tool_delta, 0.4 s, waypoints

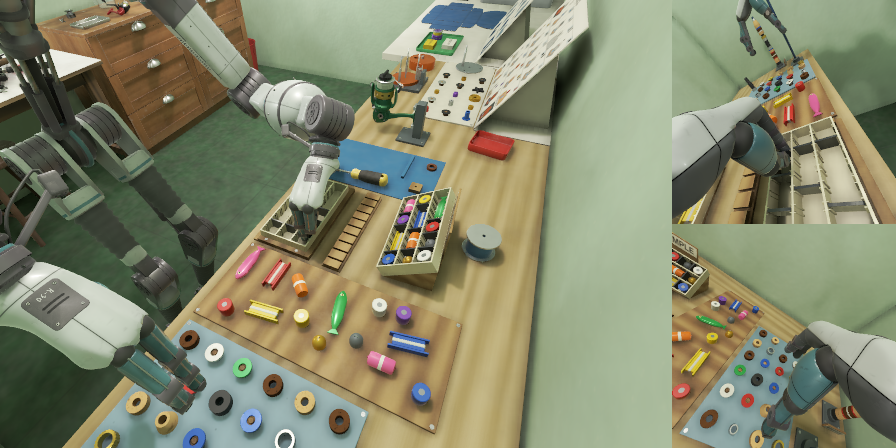R -247 410 163, 0 100 0, 89 0 -45, 119, tips 21 -14 152, 30 130 154, 6 130 155. L -82 562 509, -6 99 -15, 19 16 97, 0, tips 19 -51 152, 26 -66 155, 9 -55 79. Base. Camera 582, -2 73 69, 100 3 0

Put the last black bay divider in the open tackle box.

R500502500500500500500t500500500i500500500m500500500 L500499496499500500500t506477491i504526488m500500500 B500500500
